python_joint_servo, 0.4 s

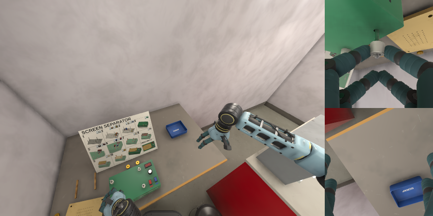R joints 47 61 -56 116 71 -94 -42, 418 -258 267, 0 0 -100, 0 100 0, 112, tips 19 -66 131, 19 66 131, -19 66 131, -19 -66 131. L joints -41 14 -32 123 -53 -92 14, 212 252 116, 27 63 -73, -92 40 0, 12, tips 19 12 130, 19 -16 131, -19 -6 130, -19 6 130. Torso joints 929. Base. Head 0 43. Camera 135 -1 785, 73 0 -68, 0 -100 0
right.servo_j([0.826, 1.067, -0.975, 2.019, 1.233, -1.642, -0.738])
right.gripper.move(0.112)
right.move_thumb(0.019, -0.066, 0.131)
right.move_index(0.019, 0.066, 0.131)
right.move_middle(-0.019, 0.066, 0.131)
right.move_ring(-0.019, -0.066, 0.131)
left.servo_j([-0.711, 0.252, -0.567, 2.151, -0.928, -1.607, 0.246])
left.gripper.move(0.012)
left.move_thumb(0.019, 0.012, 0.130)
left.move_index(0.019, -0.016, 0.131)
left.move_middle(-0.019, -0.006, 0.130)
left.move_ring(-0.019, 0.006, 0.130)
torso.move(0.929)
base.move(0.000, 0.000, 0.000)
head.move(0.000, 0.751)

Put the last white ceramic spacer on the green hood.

left.servo_j([-0.698, 0.245, -0.563, 2.100, -0.922, -1.580, 0.273])
left.gripper.move(0.000)
left.move_thumb(0.019, 0.005, 0.128)
left.move_index(0.019, -0.004, 0.126)
left.move_middle(-0.019, 0.005, 0.125)
left.move_ring(-0.019, -0.005, 0.125)
